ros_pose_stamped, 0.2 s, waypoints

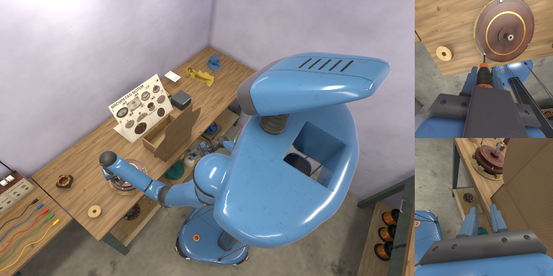R 369 -89 128, 55 63 -55, 81 -26 52, 30. L 559 305 211, 3 0 -100, -40 -92 -2, 30. Base. Camera -8 502 1380, 25 -51 -83, -80 -58 11
right_pose: {position: {x: 0.3693, y: -0.0888, z: 0.1277}, orientation: {x: -0.637, y: -0.606, z: -0.474, w: 0.040}}
right_gripper: {position: 0.0302}
left_pose: {position: {x: 0.5593, y: 0.3053, z: 0.2110}, orientation: {x: -0.979, y: 0.206, z: -0.014, w: 0.005}}
left_gripper: {position: 0.0304}
base: {forward: 0.0000, left: 0.0000, turn_left: 0.000}

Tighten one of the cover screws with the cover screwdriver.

right_pose: {position: {x: 0.3693, y: -0.0888, z: 0.1276}, orientation: {x: -0.637, y: -0.607, z: -0.474, w: 0.040}}
left_pose: {position: {x: 0.5591, y: 0.3048, z: 0.2110}, orientation: {x: -0.999, y: -0.044, z: -0.016, w: 0.001}}
left_gripper: {position: 0.0000}
base: {forward: 0.0001, left: 0.0000, turn_left: 0.000}
